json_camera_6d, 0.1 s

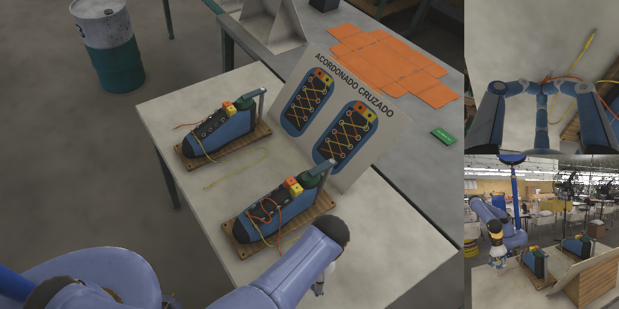R 188 306 789, 2 61 79, -25 -76 60, 0, tips 0 -10 133, 9 5 132, -3 2 133. Base. Camera 856, 0 -61 -79
{"arm": {"position": [0.188, 0.306, 0.789], "rotation": [-0.967, 0.211, -0.142, -0.253, -0.760, 0.598], "gripper": 0.000, "thumb": [0.000, -0.010, 0.133], "index": [0.009, 0.005, 0.132], "middle": [-0.003, 0.002, 0.133]}, "base": [0.000, 0.000, 0.000]}

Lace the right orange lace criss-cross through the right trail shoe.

{"arm": {"position": [0.183, 0.274, 0.763], "rotation": [-0.995, 0.098, 0.032, -0.059, -0.792, 0.607], "gripper": 0.000, "thumb": [0.000, -0.008, 0.131], "index": [0.006, 0.004, 0.130], "middle": [0.000, 0.000, 0.130]}, "base": [0.000, 0.000, 0.000]}
